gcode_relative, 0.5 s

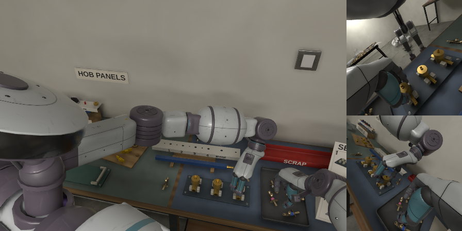R 689 -323 98, 3 12 -99, 70 70 11, 28, tips 21 24 153, 22 91 155, 9 54 93. L 682 -168 60, 0 1 -100, 100 8 0, 27, tips 21 -34 153, 34 -82 155, 9 -82 154. Base. Camera -62 -386 954, 66 47 -59, 56 -82 -3

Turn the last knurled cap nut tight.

T1 G91 G1 X0.0 Y0.0 Z0.0 A0.0 B0.0 C0.0 S27.5
T2 G91 G1 X-0.2 Y0.6 Z0.0 A-0.5 B-0.2 C6.8 S29.9
T2 M100 (thumb) -2.0 14.0 3.0
T2 M100 (index) 1.3 -8.6 2.0
T2 M100 (middle) 0.1 -6.9 1.9
